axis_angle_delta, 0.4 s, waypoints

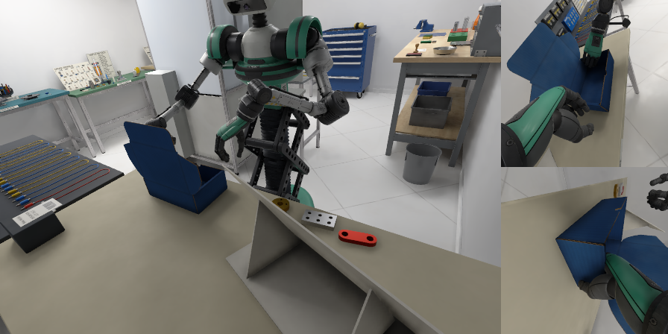R 643 -136 832, 70 -11 -71, 0 99 -15, 6, tips 18 49 123, 21 71 125, 4 69 126, -13 67 121, -28 68 109. L 526 159 945, 0 0 -100, -61 79 0, 23, tips 15 -28 125, 21 -66 125, 4 -66 125, -13 -66 121, -28 -69 109. Base. Camera 1091 648 1333, -69 -52 -51, -54 83 -11

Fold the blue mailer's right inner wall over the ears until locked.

right position: 0.0 0.0 0.1; rotation: 0.82 -0.53 0.23 0.2; gripper: 0.6; thumb: 0.0 -0.1 0.0; index: 0.0 0.1 0.0; middle: 0.0 0.1 0.0; ring: 0.0 0.1 0.0; little: 0.0 0.0 0.0
left position: 0.0 0.0 -0.1; rotation: -0.20 0.93 -0.32 0.3; gripper: 3.6; thumb: 0.0 0.7 0.0; index: 0.0 -0.6 0.0; middle: 0.0 -0.6 0.0; ring: 0.0 -0.7 0.0; little: 0.0 -0.6 0.0
base: 0.0 0.0 0.0
